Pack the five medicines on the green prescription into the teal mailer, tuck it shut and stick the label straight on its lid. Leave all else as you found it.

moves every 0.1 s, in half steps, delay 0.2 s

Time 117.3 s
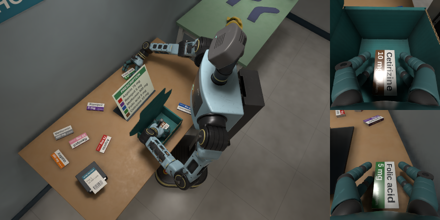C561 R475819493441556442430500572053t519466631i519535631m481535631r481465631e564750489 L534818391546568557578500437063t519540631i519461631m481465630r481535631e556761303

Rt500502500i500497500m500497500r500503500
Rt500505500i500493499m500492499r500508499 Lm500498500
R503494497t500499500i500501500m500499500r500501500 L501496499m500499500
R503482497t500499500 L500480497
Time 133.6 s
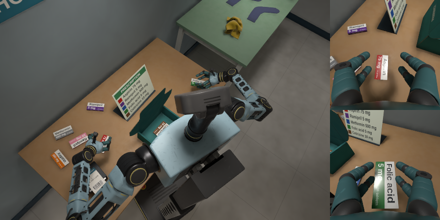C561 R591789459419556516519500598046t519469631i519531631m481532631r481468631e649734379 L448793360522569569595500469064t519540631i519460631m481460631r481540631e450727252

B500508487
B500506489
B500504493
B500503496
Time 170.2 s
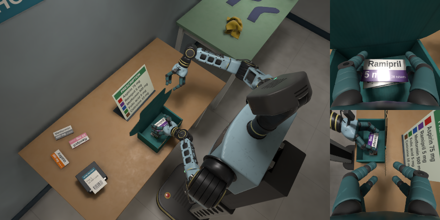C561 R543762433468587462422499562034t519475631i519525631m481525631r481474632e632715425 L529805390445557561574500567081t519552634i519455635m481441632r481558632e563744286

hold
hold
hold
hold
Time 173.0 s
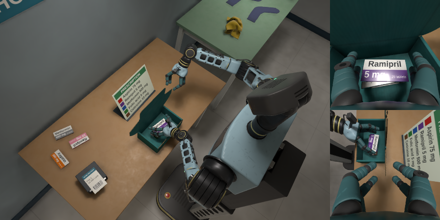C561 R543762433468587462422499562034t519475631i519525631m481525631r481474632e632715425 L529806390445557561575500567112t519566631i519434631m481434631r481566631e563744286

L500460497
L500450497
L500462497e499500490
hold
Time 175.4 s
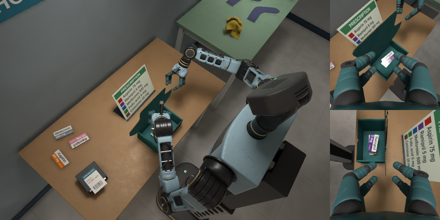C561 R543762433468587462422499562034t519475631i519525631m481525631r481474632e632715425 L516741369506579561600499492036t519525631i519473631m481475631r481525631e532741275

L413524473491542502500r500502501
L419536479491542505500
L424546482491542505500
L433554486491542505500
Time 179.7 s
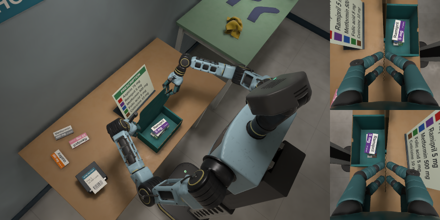C561 R539775427468587461422500563000t519494632i519510631m481509632r481493632e628720422 L492775370531587539578500438000t519506632i519490631m481490631r481509631e516733283

R506500492495520494500t500511494i500483491m500479490r500520490 L509500492496480493500t500489496i500512495m500511495r500490495
R509498489492528491500t500513493i500481490m500477488r500521488 L512498492493472490500t500485494i500519491m500519490r500484491
R512498486489534491500m500478488 L513498491494466487500t500486493i500519490m500520490r500484491
R512498486488538490500 L516498491492462485500m500519490
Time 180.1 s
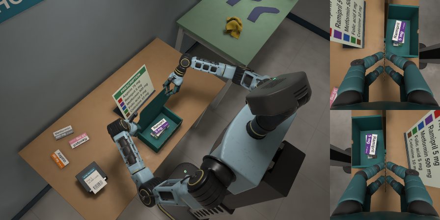C561 R540775426467586462429505571000t519495631i519508631m481508632r481495632e630720422 L493775369530587540584495446000t519505631i519492631m481491631r481506630e517734282

R511498485486540491500r500520489 L516500491494460484500
R509498483485542492500i500483491 L517500492496458484500r500486492
R509500483483542494500 L516500494498458483500
R508500482482542495500 L517500495498458483500
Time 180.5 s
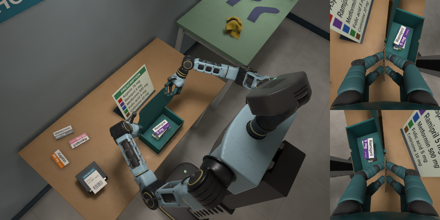C561 R541775425464586463446513583000t519494631i519508631m481508632r481495631e634721421 L495775368529586543593487465000t519505631i519492631m481491631r481505630e521737280

R507500480483542496500 L519500497499458482500
R505500482482540498500 L517500498502458482500
R504502480482540501500 L518502499502460482500
R502502482482542501500 L517502501504460483500
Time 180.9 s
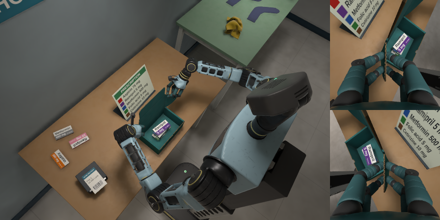C561 R543775422458584465469523592000t519494631i519508630m481508631r481495631e639722419 L498775367525584549597477490000t519506631i519492630m481492630r481505630e527740277

R501502480481542503500 L517500501506458483500
R499500482481542503500 L517500501506458483500
R498502480483540505500 L517502504509458483500i500516492m500517492
R497502481483542508500t500514492i500485492m500480490e529504484 L517502506509458483500
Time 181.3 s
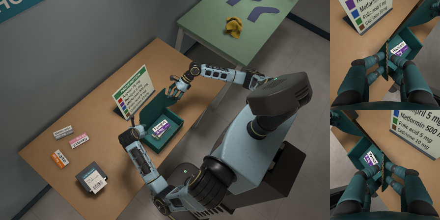C561 R543775419450580468493533594000t519493632i519507630m481508631r481494632e645723416 L501775368521580556593467513000t519506632i519493630m481492630r481506630e535742275

R497502481484542509500e532506482 L518502505512460486500
R498502480485542511500 L518502505512460489500
R501504477492538515500 L521504502514460495500
R508508473502536520500i500487493r500522487 L527508497518464505500
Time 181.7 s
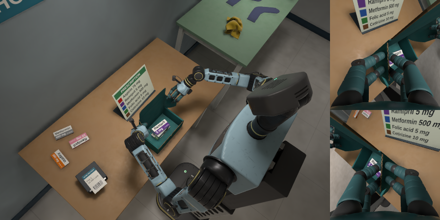C561 R542775416439575476518543588000t519492632i519507630m481507631r481493632e650724413 L504775369511575565583457536000t519507632i519493630m481492630r481507631e545744273

R516512470510530526500 L533512489522470515500
R523518466517522530500 L538516482527480524500
R527522467521512535500t500516492i500488495m500481491 L536522478528488528500t500484491i500514493m500516492r500483490
R528526469524506538500 L535526476531494531500
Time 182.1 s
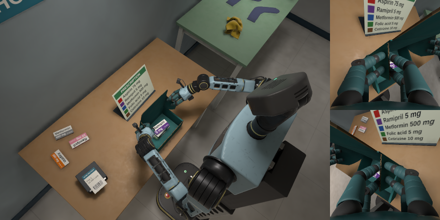C561 R544776412428568490529543586000t518492632i519506629m481508631r481493632e659726405 L508777368495568573578457546000t519507632i519493630m481492630r481507631e560744267

R528530472527502538500 L534528477531498534500
R528534472527500538500 L534532477531500534500
R527538473527500538500 L529534479531500534500
R524540476528500537500 L528538480530500532500m500515494r500482491
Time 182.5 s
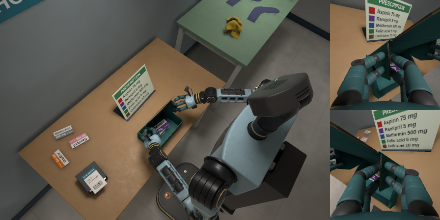C561 R549780408415552502524535591000t518492632i519507630m481508630r481493632e667726395 L513781365479552583584465542000t518507632i519493630m481492630r481508631e568740256

R522542477528498537500 L525542480530500532500
R521544478527498535500 L522546480528502534500
R518544481525498534500 L516546480527502532500
R513542485524498532500 L514542482524504529500
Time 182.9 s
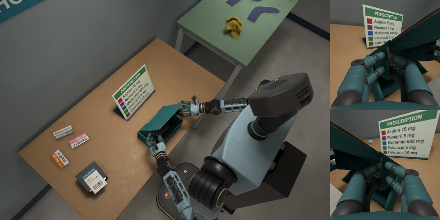C561 R553787404406531510518523595000t518492632i519507630m481508631r481493632e668727392 L518786362470531590589476538000t518507632i519492630m481492630r481508631e553737246

R510536488521496526500 L510536488521504526500
R509530489517496522500 L509528492517504522500
R506522492512496516500 L506518495513502515500
hold
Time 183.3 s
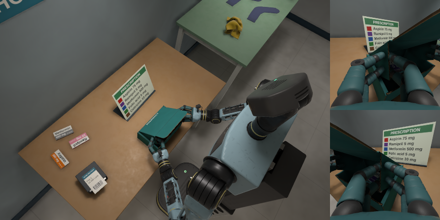C561 R555793402402512513515512598000t518492632i519506630m481508631r481493632e662732390 L520793359466512593593488535000t518507632i519493629m481492630r481507631e543738249

Rt500517491i500488495m500481492r500523487
L503500500
hold
Lt500483491i500514494r500482490
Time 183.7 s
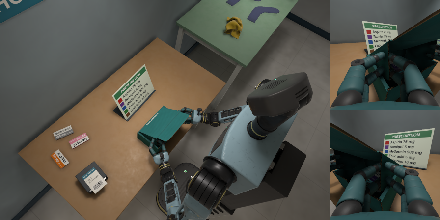C561 R556795402401506513514509599000t518492632i519507630m481508631r481493632e660733389 L521795358466507594593491535000t518507632i519493629m481492630r481507631e543739251

hold
Rt500509496i500494497m500490496r500512494 Lt500491496i500507497m500508497r500491495
Rt500501500i500501500m500499500r500499500 Lt500501500i500500499m500501500r500500501
Rt500498500i500502500m500502500r500498500 Lt500502500i500498500m500498500r500502500
Rt500496500i500504500m500504500r500496500 Lt500504500i500496500m500496500r500504500
Rt500490499i500511501m500511500r500488499 Lt500511499i500489501m500489500r500510499
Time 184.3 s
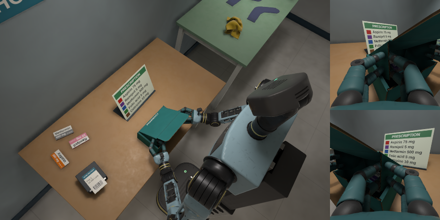C561 R556795401401507513514509599001t518491632i519508630m481509631r481492633e660733389 L521795358466507594593491535001t518509632i519492629m481491630r481509632e543739251

Rt500485498i500518500m500516499r500485498 L500500500t500515499i500483501m500483500r500513499
R500500500500500500500t500489499i500513501m500516499r500489499 Lt500510499m500483500
Rt500495499i500505500m500506500 Li500495501m500489500r500506500
Rm500499500 Lm500500501
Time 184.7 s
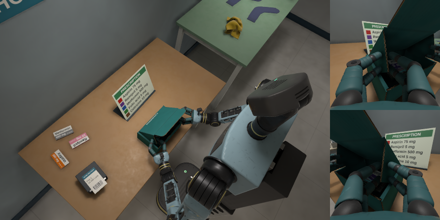C561 R556795401401506512513509599024t518479631i519520631m481521631r481481632e660733389 L521795359466507594593491534025t518520631i519480631m481479631r481518631e542739251

Rt500501500 Lm500505500
hold
hold
R511498498 L503498489m500502500
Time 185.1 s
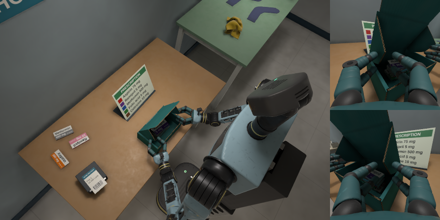C561 R556795401401506513513509599029t518477631i519522631m481523631r481478631e660733389 L521795359466507594594490534029t518522631i519477631m481475631r481522631e542739251

R529498496 L510496469
R550492498 L511494447499504501500
R568482503 L505490428497512500500
R580470516502502493500 L490484412494522500500
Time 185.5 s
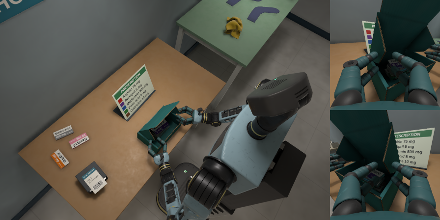C561 R559795401401507513513509599028t518478631i519522631m481522631r481478631e663732390 L522795356466507594594491534028t518522631i519478631m481478631r481522631e542737248

R585458531501504483500 L472478401491532502500
R575456540500504473500 L459472396489540502500
R555460545499504466500 L452468395487544504500
R518468552497502462500 L450466394486544502500
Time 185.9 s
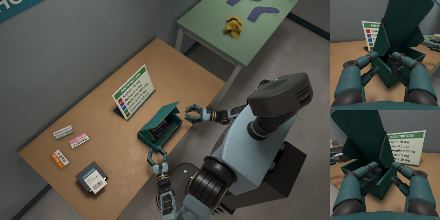C561 R573789405402513514515508599028t518478631i519522631m481522631r481478631e675720394 L520792340480511597598493521028t518522631i519478631m481478631r481522631e529726236

R477472564497500462500 L450466392486544505500
R441476575497498467500 L451462390484542506500
R420478579497496473500 L453456389483542508500
R407480577498494477500 L462444402478532509500
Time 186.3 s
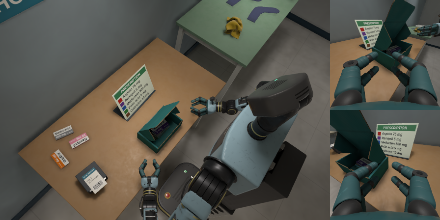C561 R575784415408536514517506598028t518478631i519522631m481522631r481478631e678711400 L512786321506520598600496495028t518522631i519478631m481478631r481522631e514707229

R402480571498494480500 L477432421474516510500
R398480563499494482500 L499430460474496510500
R394478556501492483500 L524440505480478508500
R389484542502488485500 L542454543487464504500
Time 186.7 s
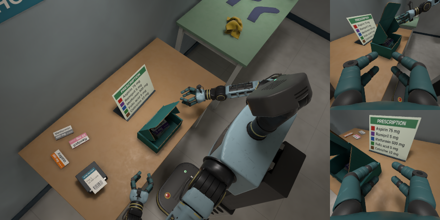C561 R558781428413548510515505599028t518478631i519522631m481522631r481478631e667714411 L506776304519534592598499480028t518522631i519478631m481478631r481522631e509685226

R384494525502482485500e387500563 L553466560493458501500
R384508503502478485500e379504551 L555472569494456500500
R386524485505472485500e375508535 L559476573496454498500
R391536470503468486500 L560476578497454500500
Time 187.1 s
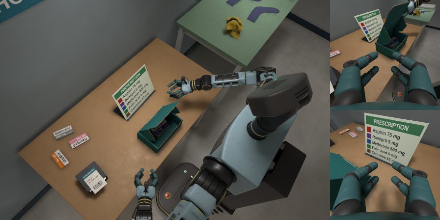C561 R538780435417556504507503600028t518478631i519522631m481522631r481478631e648715422 L512768312499542591600501501028t518522631i519478631m481478631r481522631e508679225

R396546460505466487500 L561478582497454500500
R403552456505468490500 L561478588496456498500
R411560454503468492500 L564478593494456497500
R427564459502472493500 L563476602493456498500
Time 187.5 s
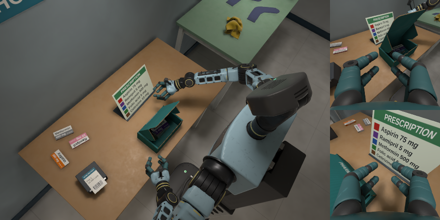C561 R518787429423563490488501599028t518478631i519522631m481522631r481478631e626720422 L522764327473543586596500529028t518522631i519478631m481478631r481522631e512695226

R445568466503478494500 L562474609492456497500e584684594
R466554477503486497500 L557470616489458494500
R485532487 L553466620486462491500
L547462622486464488500
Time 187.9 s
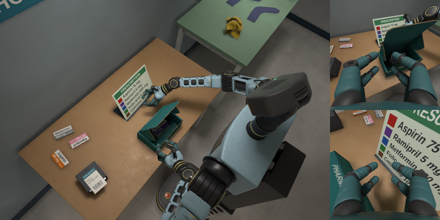C561 R505799422428566479472500596028t518478631i519522631m481522631r481478631e607726412 L531760345452547574584500555028t518522631i519478631m481478631r481522631e525727240

L540460621485468487500
L532458615485472484500
L522460602487478482500
L515470573489484485500e546502615
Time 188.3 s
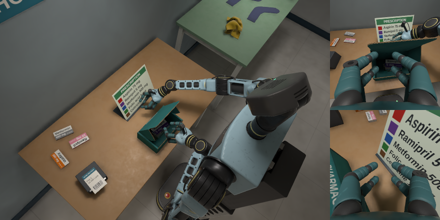C561 R504801421429566478470500595028t518478631i519522631m481522631r481478631e605726410 L538754366440556557570501572028t518522631i519478631m481478631r481522631e544744271

L507482537e521496565
L502490511
L500496497501500499500
R502498496
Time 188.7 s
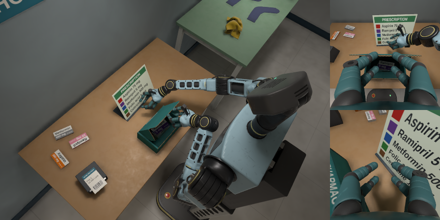C561 R504802422429566478470500595028t518478631i519522631m481522631r481478631e605726410 L541750379440564548563501578028t518522631i519478631m481478631r481522631e551744285

hold
hold
L490498504497502497500
L480498508495502494500e508500506
